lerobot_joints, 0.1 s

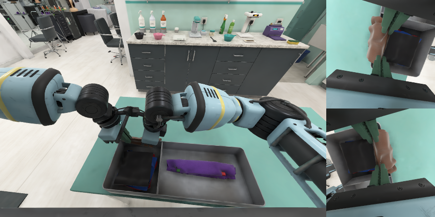R joints 101 13 -82 108 -105 86 9, 403 56 939, 6 22 -97, 99 -10 4, 3. L joints 133 42 -118 123 97 -57 -21, 410 137 937, 1 -22 -98, -99 10 -3, 3. Torso joints 435. Base. Head 0 46. Camera 179 0 1347, 70 0 -72, 0 -100 0
{"right_j1.pos": 100.7, "right_j2.pos": 12.5, "right_j3.pos": -81.9, "right_j4.pos": 107.7, "right_j5.pos": -104.7, "right_j6.pos": 86.3, "right_j7.pos": 8.8, "right_grip.pos": 3, "left_j1.pos": 133.0, "left_j2.pos": 42.2, "left_j3.pos": -118.4, "left_j4.pos": 122.6, "left_j5.pos": 97.4, "left_j6.pos": -57.5, "left_j7.pos": -21.3, "left_grip.pos": 3, "t1.pos": 434.6, "forward.pos": 0.0, "left.pos": 0.0, "turn_left.pos": 0.0, "pan.pos": 0.0, "tilt.pos": 45.9}

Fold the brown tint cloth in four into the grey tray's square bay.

{"right_j1.pos": 100.0, "right_j2.pos": 12.2, "right_j3.pos": -82.8, "right_j4.pos": 110.8, "right_j5.pos": -105.7, "right_j6.pos": 86.8, "right_j7.pos": 12.1, "right_grip.pos": 3, "left_j1.pos": 132.9, "left_j2.pos": 43.5, "left_j3.pos": -119.2, "left_j4.pos": 126.4, "left_j5.pos": 94.7, "left_j6.pos": -57.1, "left_j7.pos": -18.1, "left_grip.pos": 3, "t1.pos": 434.7, "forward.pos": 0.0, "left.pos": -0.1, "turn_left.pos": 0.0, "pan.pos": -0.1, "tilt.pos": 45.9}
